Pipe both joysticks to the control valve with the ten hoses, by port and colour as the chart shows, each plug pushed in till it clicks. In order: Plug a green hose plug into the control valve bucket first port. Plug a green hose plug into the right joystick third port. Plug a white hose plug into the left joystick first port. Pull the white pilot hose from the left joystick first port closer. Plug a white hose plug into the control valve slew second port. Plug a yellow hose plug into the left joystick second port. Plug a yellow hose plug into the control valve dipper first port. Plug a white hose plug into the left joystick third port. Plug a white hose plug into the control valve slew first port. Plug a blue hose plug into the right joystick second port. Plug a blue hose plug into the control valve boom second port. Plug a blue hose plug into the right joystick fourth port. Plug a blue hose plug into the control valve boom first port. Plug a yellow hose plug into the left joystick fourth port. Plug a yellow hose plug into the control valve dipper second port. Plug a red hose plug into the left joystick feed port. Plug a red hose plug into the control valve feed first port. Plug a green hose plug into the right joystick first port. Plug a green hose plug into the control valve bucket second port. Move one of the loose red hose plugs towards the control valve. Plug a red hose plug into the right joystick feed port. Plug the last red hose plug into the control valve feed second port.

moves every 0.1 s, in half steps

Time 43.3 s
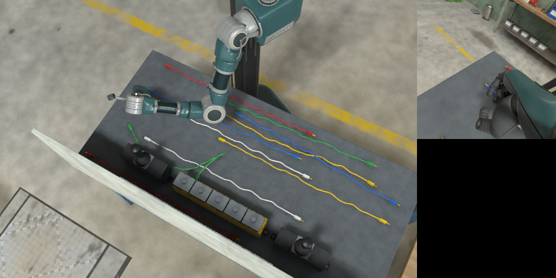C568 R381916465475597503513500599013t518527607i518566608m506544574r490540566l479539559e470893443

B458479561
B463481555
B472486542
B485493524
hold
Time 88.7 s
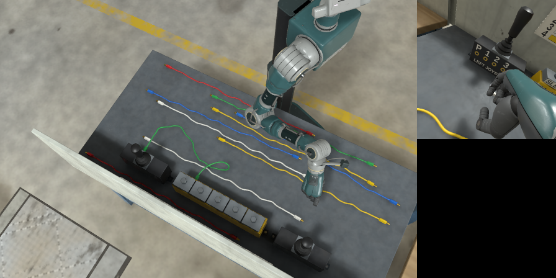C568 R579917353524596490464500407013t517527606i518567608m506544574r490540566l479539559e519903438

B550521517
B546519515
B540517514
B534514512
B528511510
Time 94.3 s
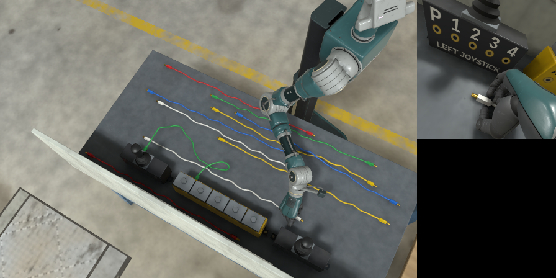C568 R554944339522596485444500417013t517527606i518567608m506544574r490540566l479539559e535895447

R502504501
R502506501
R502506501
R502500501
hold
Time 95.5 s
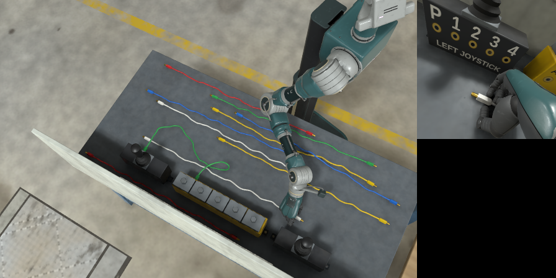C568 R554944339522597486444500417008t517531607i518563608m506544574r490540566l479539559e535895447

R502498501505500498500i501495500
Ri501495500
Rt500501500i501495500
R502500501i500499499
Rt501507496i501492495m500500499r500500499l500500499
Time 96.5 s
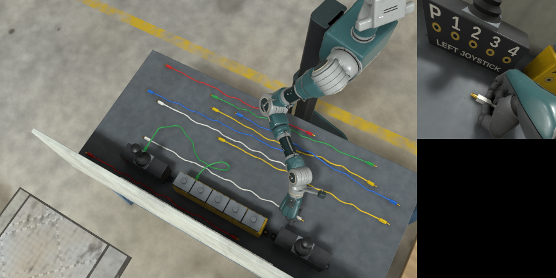C568 R554944339522597488444503417001t518535605i518558607m506544569r490540562l479540556e534895446

Rt502522486i505478485m500500497r500500497l501501498
Rm500500497r500500497l500500498
hold
R502500501m500500497r500501497l500500498
R502494501
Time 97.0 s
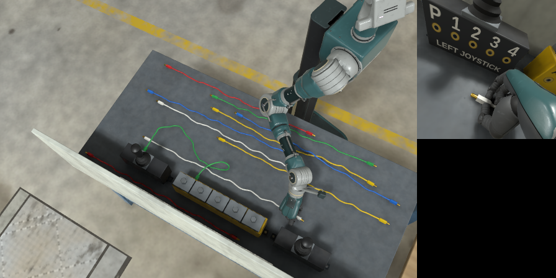C568 R554944339522597488444503417001t518535606i518557608m507544565r490541558l479540553e534895445

R502486501
R504474502500510500500m500501498r499501499l500501499
R506466500500520500500
R509464499501528498500e518512484
R510464498501534498500i505478483r500502499e510508472
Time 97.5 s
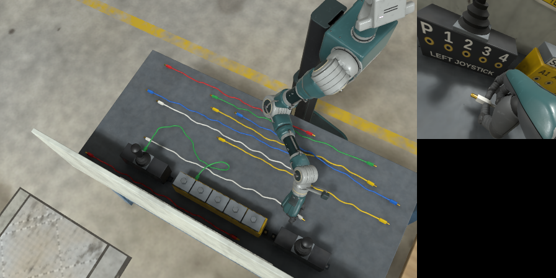C568 R555937339521597485432504427001t518535606i518557608m507545563r490542556l478541551e537897444

R512464497501536498500e520514467
R518466494503536497500e539522464
R522470494503536497500e553526462
R525472493501536498500e568530462
R527474492501536498500e571528460
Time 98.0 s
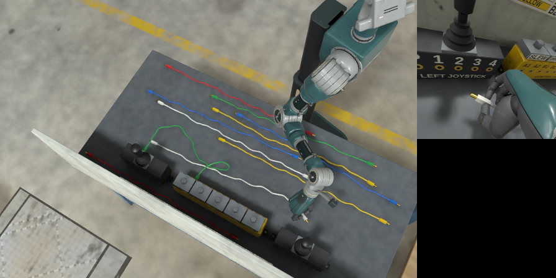C568 R560928336518596480412507453001t518535606i519557608m507545563r490543556l478541551e548902436

R529478493501536498500e564520456
R530482491501538498500e559512453
R533484490502536496500
R533486488502536496500
R535490489502536496500
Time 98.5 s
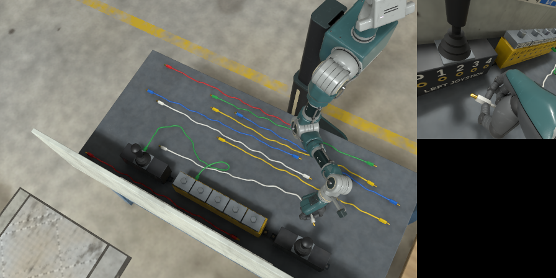C568 R568924333513596476402510485001t518535606i519557608m507545563r490543556l478541551e565906425

R533492488501536498500
R534494486499536497500
R533498484499536497500
R529502482499536497500
R526508480499536497500
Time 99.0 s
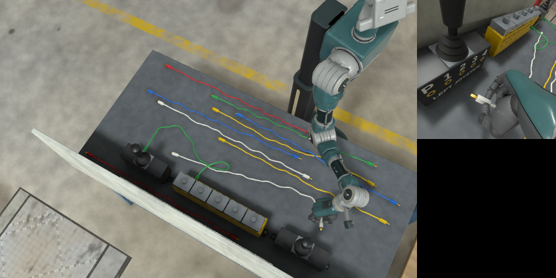C568 R577924328506596472402512518001t518535606i519557608m507545563r490543556l478541551e581905414

R519516480500536496500e541486459
R511522479500536496500e533486462
R503524482499536497500
R498524484499532497500
R497522488498524499500
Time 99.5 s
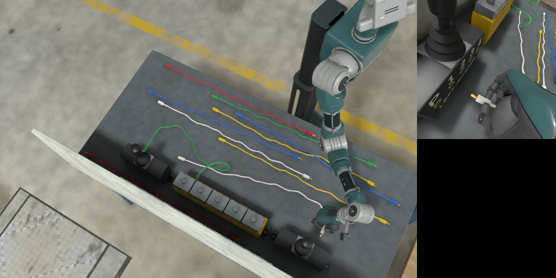C568 R578930323501596471412514545001t518535606i519557608m507545563r490543556l478541551e591901405

R496512494498514499500
hold
hold
hold
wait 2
R495500496499496497500
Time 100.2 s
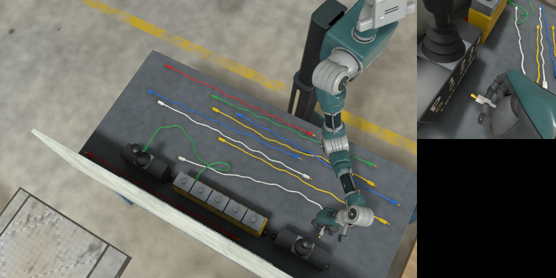C568 R578931322499596471415515550001t518535606i519557608m507545563r490543556l478541551e592901404

R489502489499494497500
R483502478501496498500
R482502471
R483500473
R486498481
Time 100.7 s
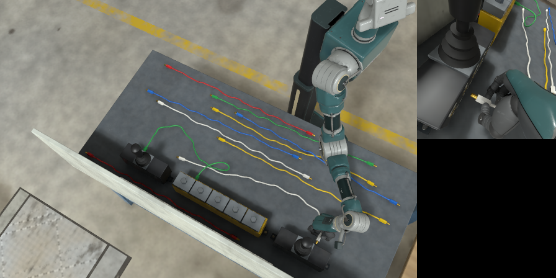C568 R575933316502596471414516548001t518535606i519557608m507545563r490543556l478541551e590899399

R490496487
R491498490
R493498491
R494498493
R495498496
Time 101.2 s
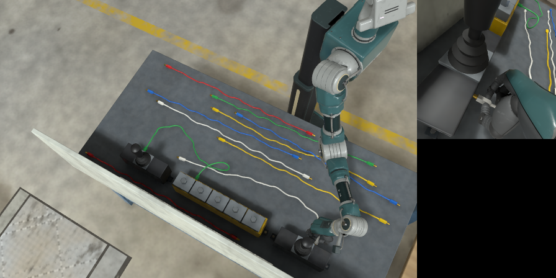C568 R572932313502596471414516548001t518535606i519558608m507545563r490543556l478541551e589898396

R497498497
hold
hold
R496496494500506500500
R494496489503512499500
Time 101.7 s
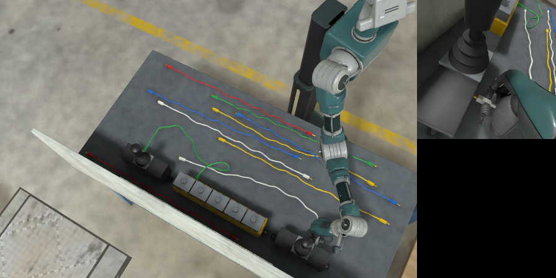C568 R572932312501596471415516549001t518535606i519558608m507545563r490543556l478541551e589897395

R493496486503514497500
R491496485503512497500
R489494485503512497500
R490494483503512497500
R491494485504508495500e511478470
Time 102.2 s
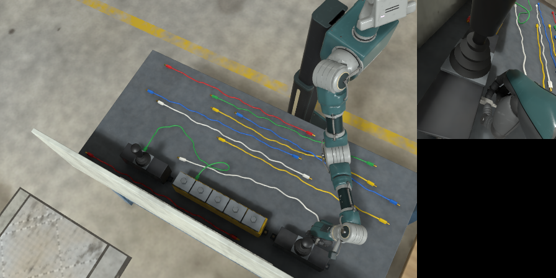C568 R572932311500597476421515560000t514536605i518558609m507545563r490543556l478541551e591893389

R490494487506504496500e513480475
R492496488503502497500e509486480
hold
hold
R491496490
hold
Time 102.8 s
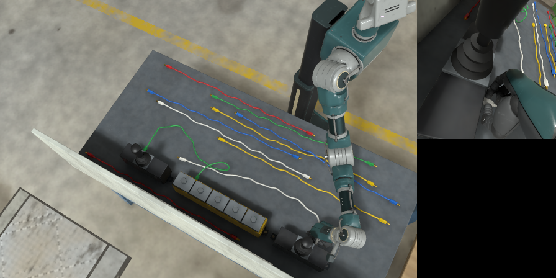C568 R572932310502598479423515562000t513536605i518558609m507545563r490543556l478541551e593891386

R491494490500498500500
R489494491501496498500e504492491
R489494491501494498500e508492490
R492494494501494498500e508492492
Re504494495
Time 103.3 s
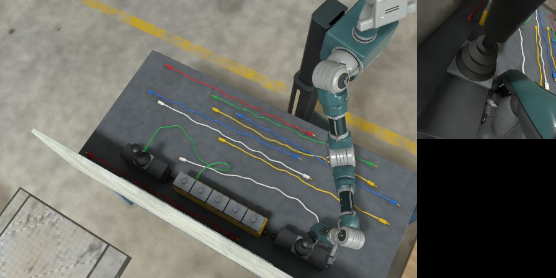C568 R571932310505598480421516559000t513536605i519558609m507545563r490543556l478541551e595891386

hold
R493494497500500500500
hold
hold
R497496501494494504500t506516491i504482487
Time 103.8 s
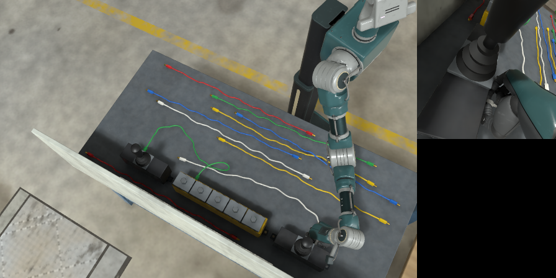C568 R571932310505598481420515558000t513536605i519558609m507545563r490543556l478541551e595890386

R500500506488488508500t502506497i501493496
R502502510485484509500t500499500i500501500
R503502512486486507500t499499500
R504502510491492505500t499498500i500502500
R504502510497496503500t499497500i500503500
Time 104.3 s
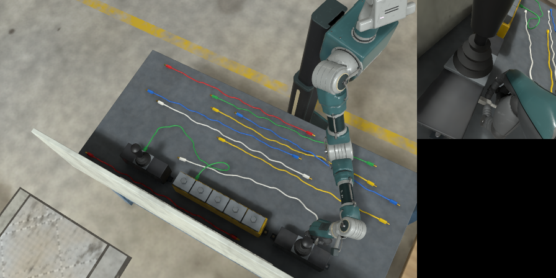C568 R571932311501596471414516548004t514534605i518560609m507545563r490543556l478541551e595895394

R505502509t499494501i499507499m500500502r500499501l500499501
R505498509t501491502i499508499m500499506r500499502l500499504
R506488511t503494500i499505499m500498507r500498506l500499503
R505478515t503499500m500499507r500499504l501499506
R500462526m500500506r500497504
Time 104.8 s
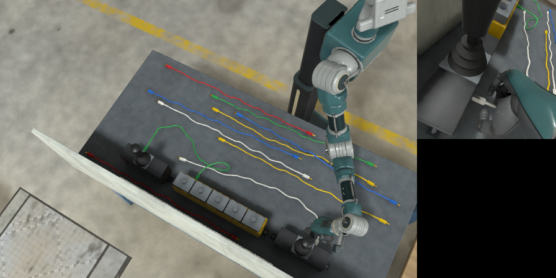C568 R572929313501596471414516548014t516526606i517567608m507543571r490541561l478540557e596896396

R493452538500498500500i500499500r500498504l501499504
R476454551500490500500t501501500
R463466558501480503500t501500500
R448482561501472503500r500501501e450532557
R440492559501466503500r500501501e439532563
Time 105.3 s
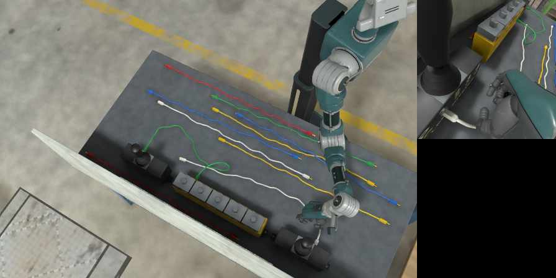C568 R563921327505596471407515533013t517527606i517566608m507543574r490540565l479539559e590902407

R437498558500464504500r500501501e436526569
R439500557500464504500e437520573
R439500557500462504500r500500501
R439500557500462504500
R439498557500464504500
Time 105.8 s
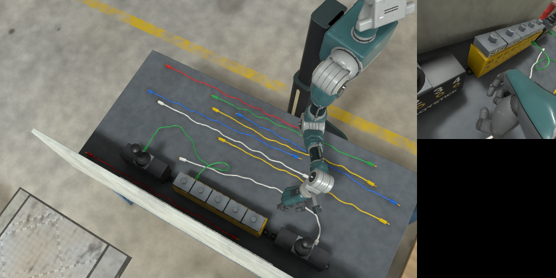C568 R548921340511596474401512503013t517527606i517566608m507543574r490540566l479539559e573907427

R439498557500464504500e435494581
R437500556500462504500e433488587
R437500556498462504500e434480589
R439500557498464504500e439472589
R439500557498464504500e423458596
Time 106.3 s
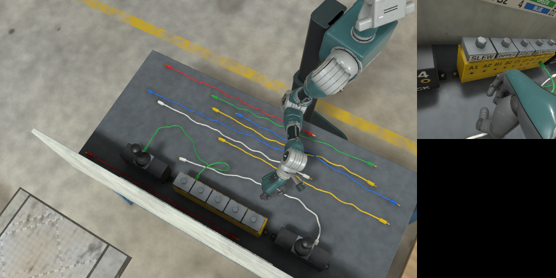C568 R530921356516596479406508466013t517527606i517566608m507543574r490540566l479539559e556903450

R440500555498462504500e401436601
R440502555498462504500e396414602
R440502555497462503500e408402596
R442502556497464501500e418392587
R443504554497464501500e425386575
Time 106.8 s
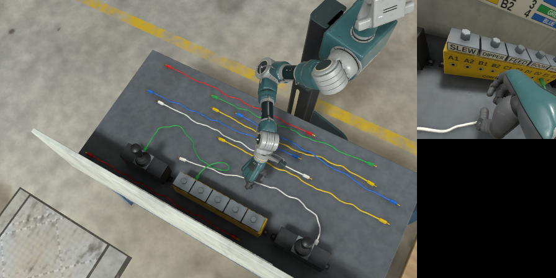C568 R513921371520597483423505437013t517527606i517566608m507543574r490540566l479539559e532881476

R443510552497462501500e438386559
R447526549497462501500e459410541
R454542543497464503500e479446524
R468556530497464503500e491482505
R481560518497464501500e495504491
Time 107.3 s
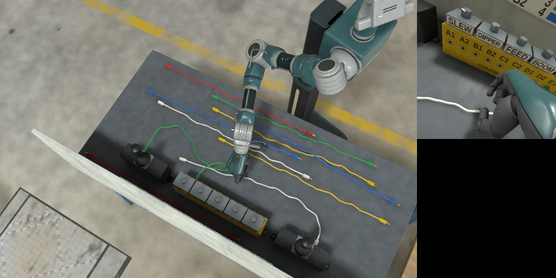C568 R501931382523596488448501414013t517527606i517566608m507543574r490540566l479539559e522862486

R491552507497468501500e496516483
R497536501497474501500e498518484
R502518501
R504504502499496502500
hold
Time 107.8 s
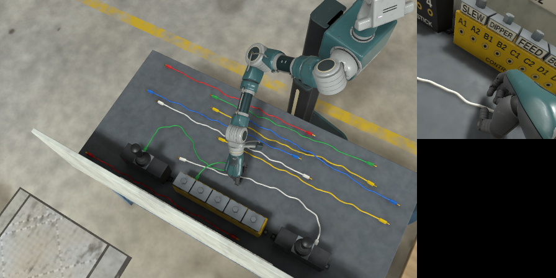C568 R500937382524596490462500408013t517527606i517566608m507543574r490540566l479539559e522864483

hold
hold
R503500499
hold
R505500498
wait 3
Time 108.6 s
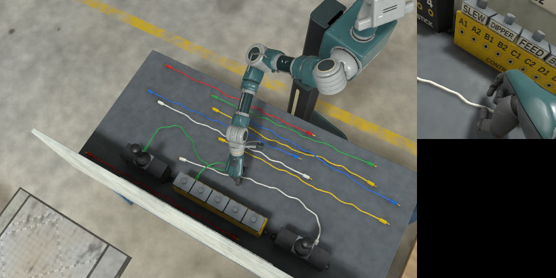C568 R500937382524596489462500408013t517527606i517566608m507543574r490540566l479539559e522865483

R516500498t500502500i500499500
R528504495t500506498i501494498m500500499r500500499l500500499
R534512492t500502500i500498500m500500501r499500500l500500501
R529518493502498501500t501504498i501496498m499500500l500501500
R522522494t501511496i502490495m500500498r500501498l500501498
